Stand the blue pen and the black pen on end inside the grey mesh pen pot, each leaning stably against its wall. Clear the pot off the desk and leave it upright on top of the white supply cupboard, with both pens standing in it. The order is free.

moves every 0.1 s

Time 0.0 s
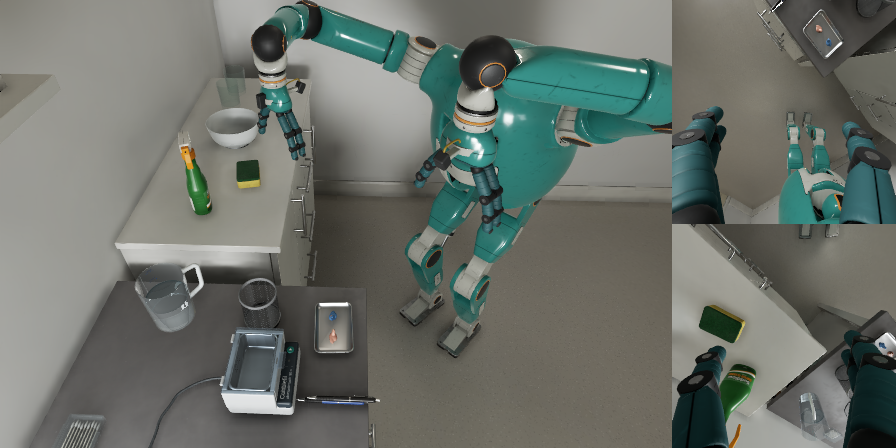C543 R467641478500600500569500427126t500425646i512574647m488574647e480594551 L552616391500600499431500572126t500575645i512426647m488426647e625572395

hold
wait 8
R500499501 L500500499500499500500t500499500i500501500m500501500
R499496505499501502500 L498502497500494500500t500491500i500509500m500509500
R498491511498502503500 L496504494500487500500t500488500i500512500m500512500
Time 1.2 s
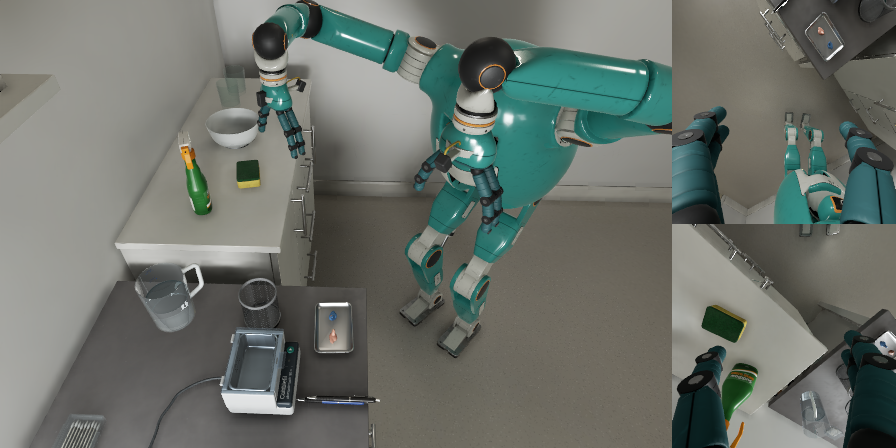C543 R466640480499600499568500427126t500425646i512574647m488574647e480594552 L552616390500600500427500568120t500569646i512432647m488432647e625572395

R497485518496503504500 L495507491500480500500t500489500i500511500m500511500
R496481523495505506500 L493508488499474501500t500492500i500511500m500511500
R496479525494505507500 L492509486499470502500t500494500i500511500m500511500
R495478527494505507500 L492510485499468502500t500494500i500511500m500511500
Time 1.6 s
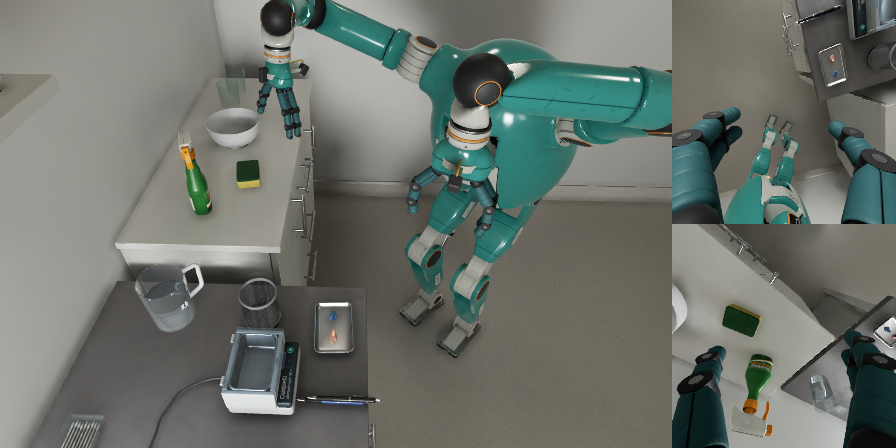C543 R464632490489599491563500422126t500425646i512574647m488574647e483592565 L549620384498600499406499533095t500558646i512446647m488446647e623573395

R495478528494506507500 L491510484500467501500t500494500i500511500m500511500e493500502
R495478528494506508500 L491510484500467501500t500493500i500511496m500511496e492499503
R495477528495505508500 L491510485499467502500t500492499i500511491m500511491
R495477528495505508500 L492511485499467502500t500492500i500513485m500513485
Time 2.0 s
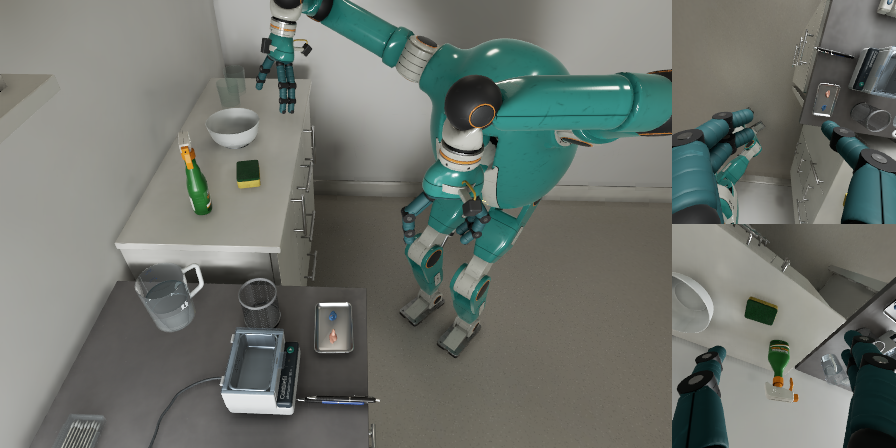C543 R461621502476596484556500417126t500425646i512574647m488574647e488592579 L545624377497600497402496483071t500550646i512461641m488461641e619574395

R495478527495506508500 L491510485500467502500t500491496i500511488m500511488
R495478527495506508500 L491510485500467502500t500491493i500511493m500511493
R496481524496505507500 L491510485500468502500t500491489i500510497m500510497
R497484520497504506500 L491511484500468503500t500488487i500506499m500506499
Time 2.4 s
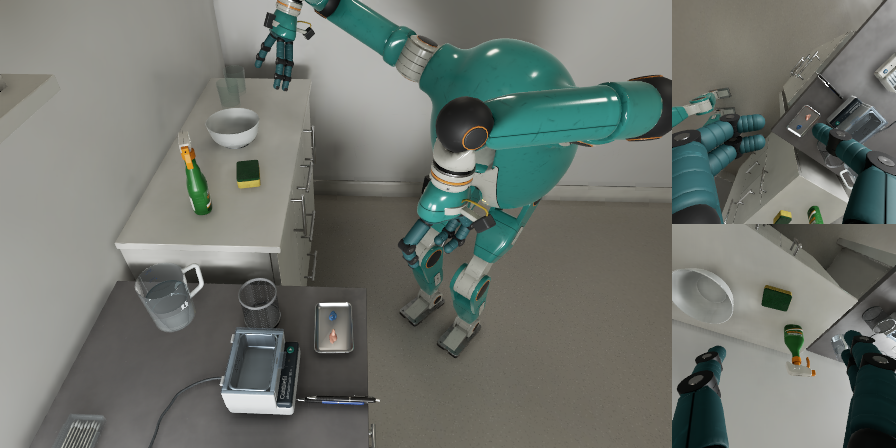C543 R459612513464591479549500413126t500425646i512574647m488574647e494593589 L541629370496600496422494438045t500537637i512475631m488475631e615576395

R497488515498503504500 L492510484500467503500t500490491i500506500m500506500e490502502
R498492510499502503500 L491510484501467503500t500492495i500504500m500504500e489502503
L491510485501467503500t500494499
R499499501 L491510485501468503500t500495500
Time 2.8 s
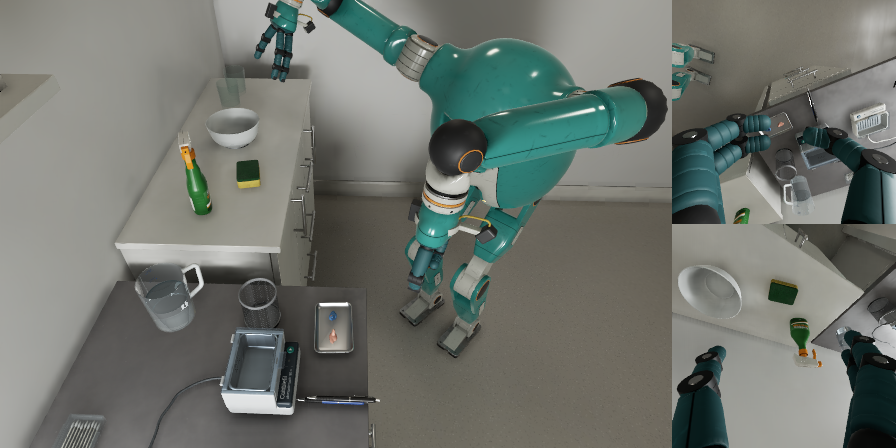C543 R458609517460589479547500412126t500425646i512574647m488574647e496594593 L537633364494600494462492408030t500527630i512479631m488479631e610577396

L493509486500471502500t500496500
R500500500 L493507489500476502500t500495499i500502499m500502499
L495506492500483502500t500497500i500501500m500501500
L497504494500489502500t500498499i500502499m500502499
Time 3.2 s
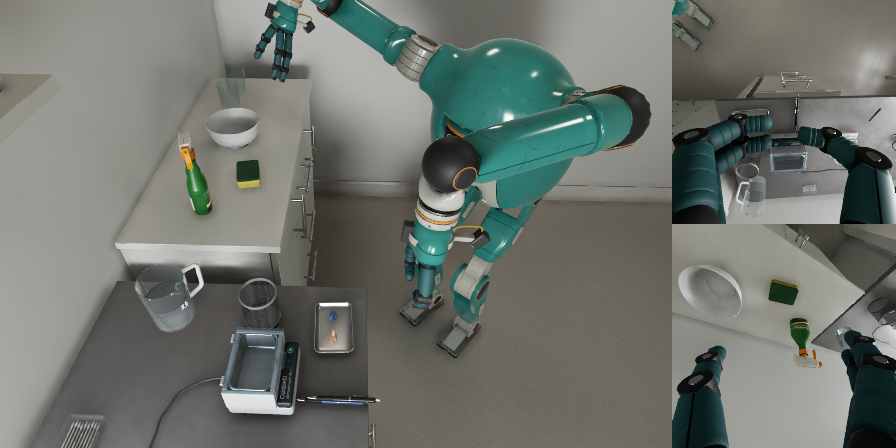C543 R458609517460589479547500412126t500425646i512574647m488574647e496594593 L535636359493599493492492401024t500522629i512481630m488481630e605580396

L499502497500494501500t500495497i500504498m500504498
Lt500499500i500499500m500499500
Li500498501m500498501
hold
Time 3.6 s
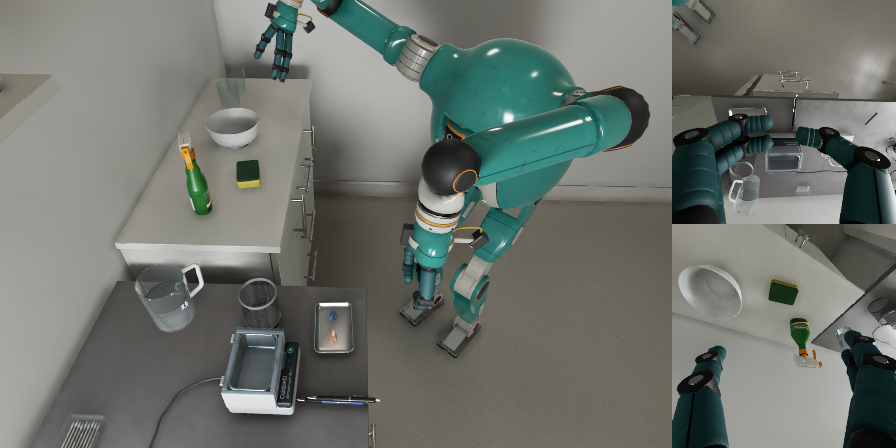C543 R458609517460589479547500412126t500425646i512574647m488574647e496594593 L534637359492599493498492400022t500520629i512481630m488481630e605580396

hold
R500504499e499504499 L500504500e499505499
R499510499e498510499 L499510500501500499500e500513496
R499515499500500499500e498517498 L500516500e501521493
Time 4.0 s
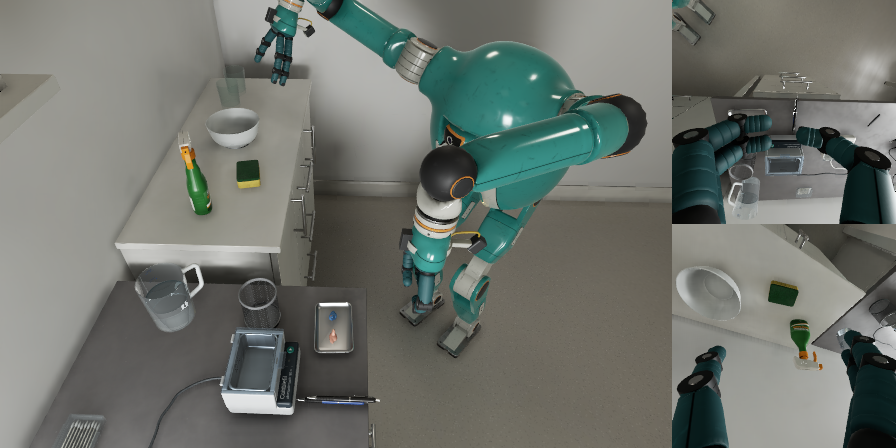C543 R458612516460589479547500412126t500425646i512574647m488574647e496596593 L534640359493600493498493400023t500521629i512480630m488480630e605583396

R499519500e497521498 L500520499e503524492
R500523500e499523500 L500524500e504527491
R500524500e501521502 L500524501e504526491
R500522500e501519501 L500522500e503524493
